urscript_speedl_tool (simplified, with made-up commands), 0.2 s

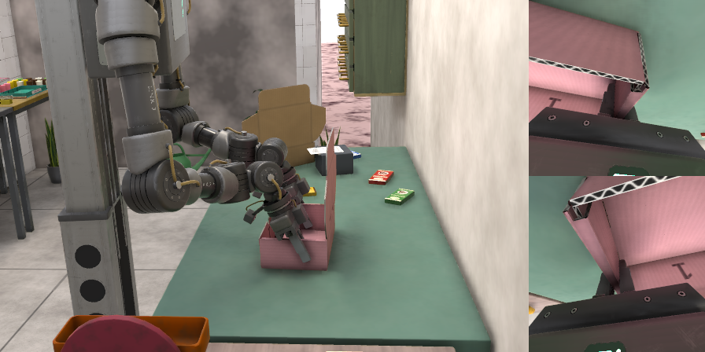R 69 616 1337, 43 90 -8, 17 0 98, 10. L 89 628 1572, 42 91 -7, 18 0 98, 10. Base. Camera 654, -1 30 95, 100 4 0

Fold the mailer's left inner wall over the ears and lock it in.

right: speedl(in_tool([0.000, 0.000, 0.000, 0.00, 0.00, 0.00]), a=5)
right: rq_move(234)
left: speedl(in_tool([0.010, 0.004, 0.020, 0.00, 0.02, 0.00]), a=5)
left: rq_move(235)
set_base([0.000, 0.000, 0.00])
